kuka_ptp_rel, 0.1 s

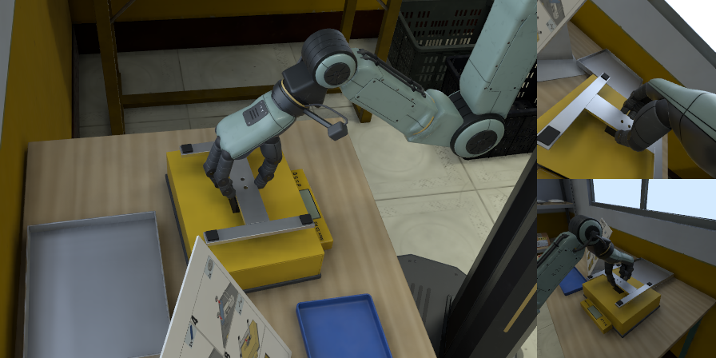R joints -31 -3 131 1 -90 -2, 439 247 124, 1 1 -100, 83 55 1, 34, tips 20 29 149, 31 82 150, 8 82 150, -13 51 67. Torso joints 669. Base. Camera 241 959 951, 14 -66 -74, -95 -30 8

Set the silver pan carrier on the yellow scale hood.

PTP_REL {A1 0.07, A2 0.07, A3 -0.09, A4 0.16, A5 -0.13, A6 0.02}
GRIP(18.9)
